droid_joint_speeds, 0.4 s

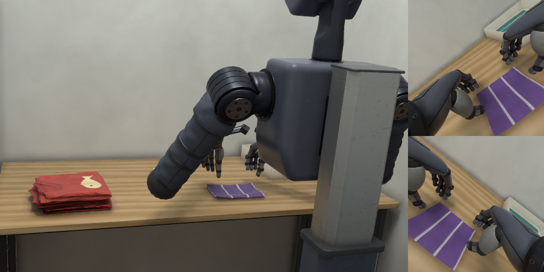R joints 30 25 -43 108 20 -75 42, 540 -74 79, 3 15 -99, 99 16 5, 44, tips 15 18 124, 21 76 126, 4 76 125, -12 77 122, -28 79 109. L joints 28 21 -40 107 18 -76 39, 543 66 79, 3 -15 -99, -99 16 -5, 43, tips 15 -18 125, 21 -76 125, 4 -76 126, -12 -77 122, -27 -79 109. Torso joints 709. Base. Camera -979 650 610, 92 -32 -24, -31 -95 7

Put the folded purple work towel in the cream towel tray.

[-0.14, 0.10, -0.05, 0.16, 0.01, -0.02, -0.04, 0.54, 0.000, 0.000, 0.000, 0.000, 0.000, 0.000, 0.000, 0.000, 0.000, 0.000, 0.000, 0.000, 0.000, 0.000, 0.000, -0.13, 0.11, -0.06, 0.15, 0.04, -0.02, -0.04, 0.54, 0.000, 0.000, 0.000, 0.000, 0.000, 0.000, 0.000, 0.000, 0.000, 0.000, 0.000, 0.000, 0.000, 0.000, 0.000, 0.001, 0.000, 0.000, 0.000]
